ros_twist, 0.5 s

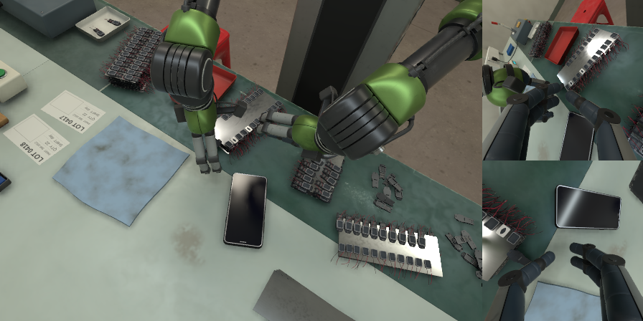R 338 -65 46, 15 36 -92, 78 53 34, 22, tips 0 -20 146, 12 19 147, -12 19 146. L 255 7 121, -11 -79 -60, -47 57 -67, 7, tips 0 13 146, 12 -11 146, -12 -12 146. Camera 637 151 621, -49 -25 -84, -56 82 9

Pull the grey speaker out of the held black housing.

right_twist: {linear: {x: -0.022, y: -0.002, z: -0.014}, angular: {x: 0.01, y: 0.16, z: 0.69}}
right_gripper: {position: 0.022}
right_thumb: {thumb_x: 0.000, thumb_y: 0.000, thumb_z: 0.000}
right_index: {index_x: 0.000, index_y: 0.000, index_z: 0.000}
right_middle: {middle_x: 0.000, middle_y: 0.000, middle_z: 0.000}
left_twist: {linear: {x: 0.001, y: 0.000, z: 0.000}, angular: {x: 0.00, y: 0.00, z: 0.00}}
left_gripper: {position: 0.007}
left_thumb: {thumb_x: 0.000, thumb_y: 0.000, thumb_z: 0.000}
left_index: {index_x: 0.000, index_y: 0.000, index_z: 0.000}
left_middle: {middle_x: 0.000, middle_y: 0.000, middle_z: 0.000}
